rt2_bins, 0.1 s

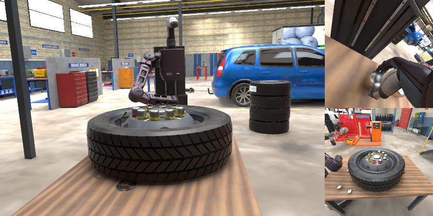R 138 25 26, 0 0 -100, -84 54 0, 44, tips 13 11 105, 20 69 106, 5 67 105, -8 33 56, -18 33 50. Base. Camera 1972 -243 463, -98 8 -17, 9 100 -3

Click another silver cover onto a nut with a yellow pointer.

0 128 128 128 128 128 128 181 128 128 128 128 126 128 128 129 128 128 128 128 128 128 128 128 128 128
